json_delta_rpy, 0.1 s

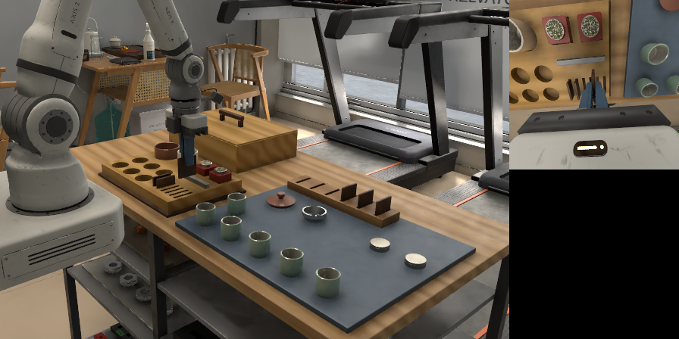R 407 17 111, 0 -1 -100, -3 -100 1, 5. Base. Camera -321 -987 554, 64 68 -35, 73 -68 2

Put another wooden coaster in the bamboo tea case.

{"arm": {"position": {"x": -7.5, "y": 6.6, "z": -6.5}, "grip": 0.00}}
